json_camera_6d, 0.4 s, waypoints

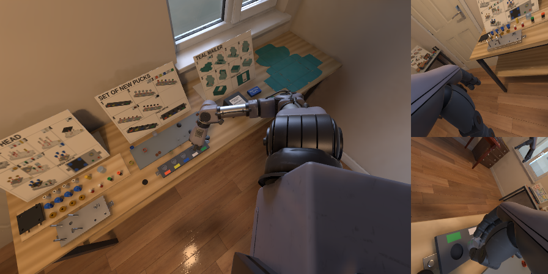R -40 38 883, -20 35 92, -28 88 -39, 19, tips 15 29 124, 22 63 125, 5 63 125, -12 42 56, -28 41 51. L -233 591 463, 0 45 89, 97 22 -11, 96, tips 15 12 123, 26 -105 124, 5 -106 125, -16 -106 122, -40 -102 103. Base. Camera 865, 0 -45 -89
{"right": {"position": [-0.040, 0.038, 0.883], "rotation": [0.939, 0.335, 0.082, -0.278, 0.877, -0.392], "gripper": 0.019, "thumb": [0.015, 0.029, 0.124], "index": [0.022, 0.063, 0.125], "middle": [0.005, 0.063, 0.125], "ring": [-0.012, 0.042, 0.056], "little": [-0.028, 0.041, 0.051]}, "left": {"position": [-0.233, 0.591, 0.463], "rotation": [0.250, -0.866, 0.433, 0.968, 0.224, -0.112], "gripper": 0.096, "thumb": [0.015, 0.012, 0.123], "index": [0.026, -0.105, 0.124], "middle": [0.005, -0.106, 0.125], "ring": [-0.016, -0.106, 0.122], "little": [-0.040, -0.102, 0.103]}, "base": [0.000, 0.000, 0.000]}

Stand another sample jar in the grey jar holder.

{"right": {"position": [-0.073, 0.055, 0.877], "rotation": [0.874, 0.482, 0.066, -0.418, 0.814, -0.404], "gripper": 0.004, "thumb": [0.016, 0.040, 0.121], "index": [0.022, 0.059, 0.124], "middle": [0.005, 0.057, 0.123], "ring": [-0.012, 0.042, 0.056], "little": [-0.027, 0.040, 0.052]}, "left": {"position": [-0.233, 0.591, 0.463], "rotation": [0.250, -0.866, 0.432, 0.968, 0.224, -0.112], "gripper": 0.096, "thumb": [0.015, 0.012, 0.123], "index": [0.026, -0.105, 0.124], "middle": [0.005, -0.106, 0.125], "ring": [-0.016, -0.106, 0.122], "little": [-0.040, -0.102, 0.103]}, "base": [0.000, 0.000, 0.000]}
